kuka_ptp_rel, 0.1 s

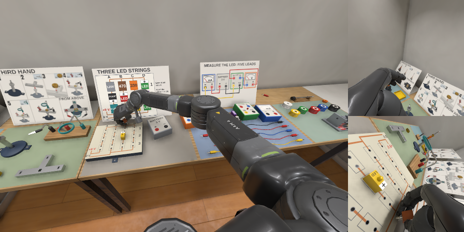R joints 81 13 -90 51 102 -40 -57, 661 -9 39, 33 -3 -94, 20 98 4, 6, tips 1 35 121, 26 50 120, 6 61 125, -10 43 56, -22 42 51. L joints 62 74 -11 134 48 -95 99, 434 370 440, 77 -22 -60, -50 -79 -35, 96, tips 15 12 123, 21 -106 124, 4 -106 125, -13 -107 122, -28 -104 102. Torso joints 265. Base. Head -25 40. Camera 98 -33 560, 65 -33 -68, -43 -90 3

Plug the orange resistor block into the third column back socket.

R: PTP_REL {A1 -0.10, A2 -0.08, A3 0.03, A4 -0.15, A5 0.01, A6 0.02, A7 -0.12}
R: GRIP(0.0)
L: PTP_REL {A1 -0.07, A2 0.02, A3 0.01, A4 -0.04, A5 -0.02, A6 0.07, A7 -0.01}
